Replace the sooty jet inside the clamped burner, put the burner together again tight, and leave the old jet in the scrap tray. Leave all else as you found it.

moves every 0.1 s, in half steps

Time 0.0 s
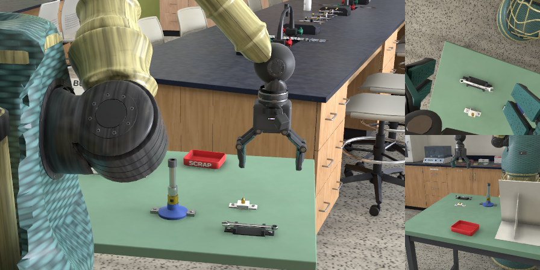C519 R539628563500600500401500512112e454484557

hold
Re511490492
Re529476479
Re538468470
Re533472475
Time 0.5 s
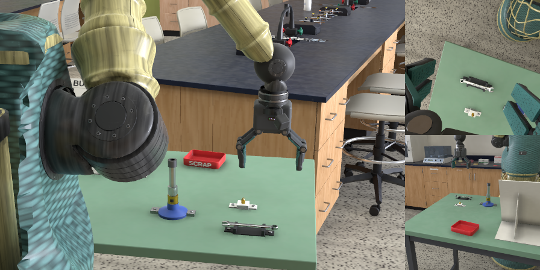C519 R539629563500600500401500512112e459480553

R498498499
hold
hold
hold
hold
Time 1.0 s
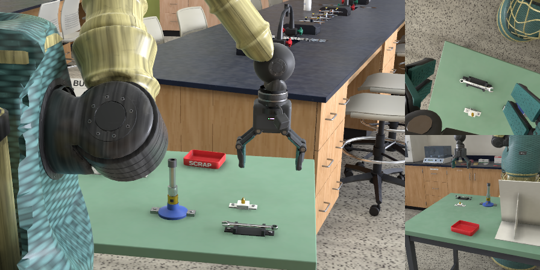C519 R539628563500600500401500512112e461478552

B501500503
B504500516
B507500533
R495500504 B509500545
R495500504 B510500545
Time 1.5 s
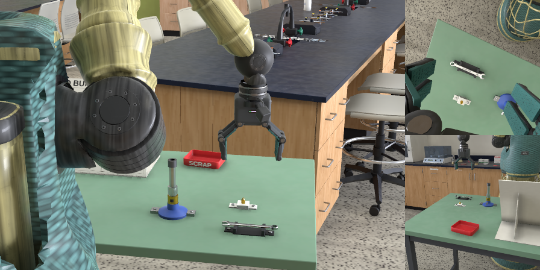C519 R527628580500600500400500501112e452478558

B508500535
B504500518
R504498493
hold
R500500500
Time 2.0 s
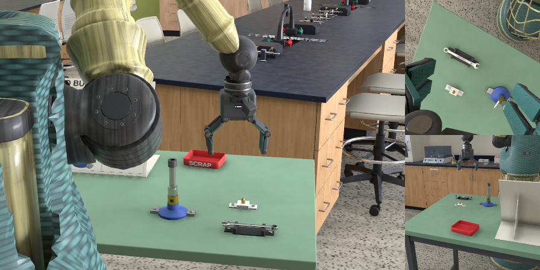C519 R521628586500600500400500496112e445478563

hold
hold
hold
R484488510500488500460
R466478523500474500460
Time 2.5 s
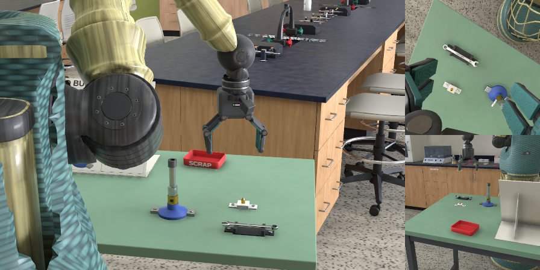C519 R519627588500600500401500490100e444478562

R449478534500454500460e472484472
R440486541500438500460e483480471
R440494546500432500472e491482475
R439500545500430500500e498484478
R436500546501428503500
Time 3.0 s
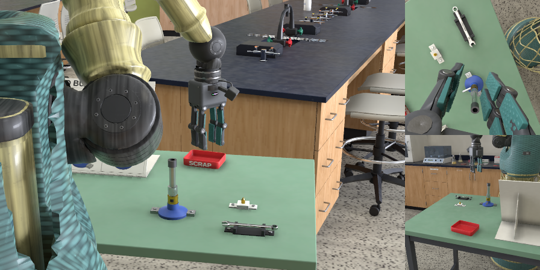C519 R502625600501600499424500435040e439474555

R436498546501430503500
R438498542502432501500e507488486
R439498543502432501500e513488489
R448500536501444503500e513492493
R458500528499458502500e508496497
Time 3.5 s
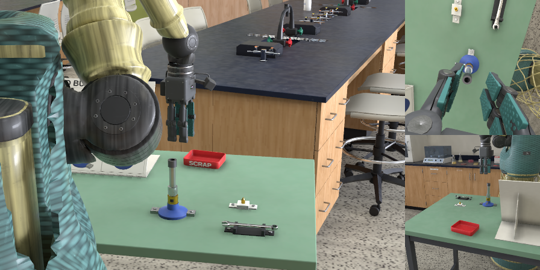C519 R486624611500600500475500403040e439472552

R469500520500472500500
R477498518502486501500
R483498511502494501500
R489500508
hold
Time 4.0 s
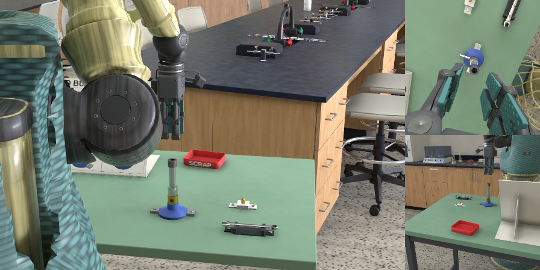C519 R481624615500600500486500401040e438472552

R497500501
hold
hold
R500530496
R501562494e531524541
R501578494e537530551
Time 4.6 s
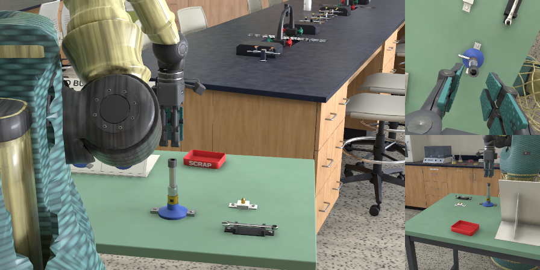C519 R481631614500600500486500401040e441475557

R503574495e533532549
R500554496e528526537
R499536497
R498522499500500500500
R500514500
